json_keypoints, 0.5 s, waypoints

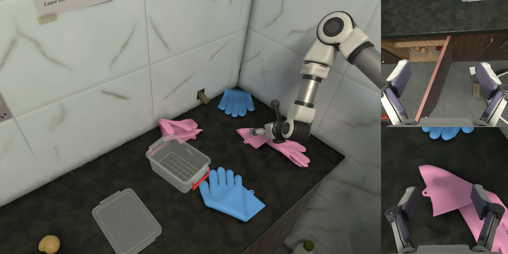R 381 -569 935, 23 -71 -67, -95 -32 2, 80. L 615 313 1181, 51 -54 -67, -79 -61 -11, 96. Camera 678 226 1705, -2 -72 -70, -100 -1 3
{"right": {"points": [353.4, -483.8, 1015.5, 427.9, -552.6, 934.2, 333.2, -584.6, 936.0]}, "left": {"points": [554.3, 377.1, 1261.5, 569.8, 277.6, 1174.2, 661.1, 348.0, 1187.3]}}

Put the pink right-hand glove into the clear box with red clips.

{"right": {"points": [361.3, -510.8, 980.6, 439.3, -574.6, 898.5, 346.2, -611.0, 899.2]}, "left": {"points": [554.3, 377.2, 1261.4, 570.0, 277.7, 1174.1, 661.2, 348.1, 1187.2]}}
